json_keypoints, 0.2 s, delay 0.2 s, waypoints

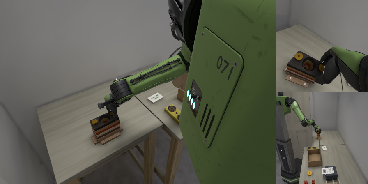R 290 -427 124, 0 1 -100, 39 -92 0, 46, tips 15 13 124, 24 74 126, 6 75 125, -10 40 65. Base. Camera 210 135 686, -5 -78 -62, -100 8 -2
{"arm": {"points": [290.4, -427.5, 244.1, 277.5, -396.4, 124.2, 303.3, -457.4, 123.9], "thumb": [15.1, 13.2, 124.5], "index": [24.0, 74.3, 125.7], "middle": [6.3, 74.6, 125.2], "ring": [-10.1, 40.5, 65.2]}, "base": [0.0, 0.0, 0.000]}

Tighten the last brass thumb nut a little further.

{"arm": {"points": [289.4, -423.3, 274.8, 279.3, -400.2, 153.9, 302.1, -454.2, 155.9], "thumb": [15.3, 19.9, 124.6], "index": [24.0, 74.0, 125.8], "middle": [6.2, 73.9, 125.1], "ring": [-10.0, 40.5, 65.6]}}
